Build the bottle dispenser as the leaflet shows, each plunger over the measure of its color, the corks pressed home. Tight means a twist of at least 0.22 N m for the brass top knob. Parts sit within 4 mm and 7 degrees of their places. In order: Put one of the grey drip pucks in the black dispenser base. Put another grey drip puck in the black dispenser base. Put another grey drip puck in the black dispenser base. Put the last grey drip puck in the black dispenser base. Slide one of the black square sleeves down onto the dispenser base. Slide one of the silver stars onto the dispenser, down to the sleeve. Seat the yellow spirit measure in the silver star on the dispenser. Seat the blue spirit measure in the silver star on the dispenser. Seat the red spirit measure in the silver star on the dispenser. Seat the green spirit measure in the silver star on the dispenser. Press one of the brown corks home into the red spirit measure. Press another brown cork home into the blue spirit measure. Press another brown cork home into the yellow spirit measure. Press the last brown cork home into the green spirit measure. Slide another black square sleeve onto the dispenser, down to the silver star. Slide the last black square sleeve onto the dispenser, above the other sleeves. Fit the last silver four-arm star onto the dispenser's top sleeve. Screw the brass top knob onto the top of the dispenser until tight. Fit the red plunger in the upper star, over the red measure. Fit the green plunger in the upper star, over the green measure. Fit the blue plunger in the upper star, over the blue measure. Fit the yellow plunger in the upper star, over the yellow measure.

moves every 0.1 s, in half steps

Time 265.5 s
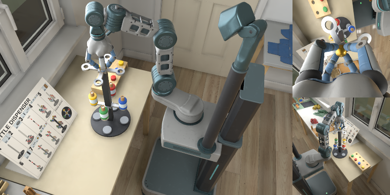C552 R451713460500600500512500401028t500477656i523500656m500523656r477500656e517675468

R500500500500604500500r534500478e501500493
R500500500500604500500
R500498500500606500500
R500498500500606500500
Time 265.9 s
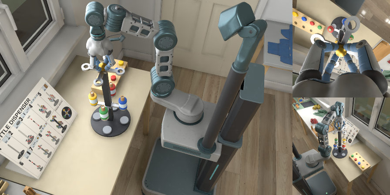C552 R451713460500600500439500421028t500477656i523500656m500523656r476500656e517675465

R500500500500604500500
R500500500500604500500
R500498500500606500500
R502500501500606500500
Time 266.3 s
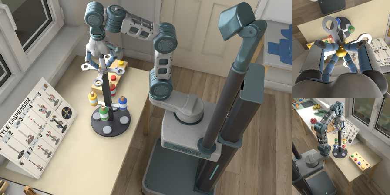C552 R451713460500600500401500486028t500477656i523500656m500523656r477500656e518675461

R502500501500606500500
R502500501498606499500
R500500500500604500500
R500500500500604500500
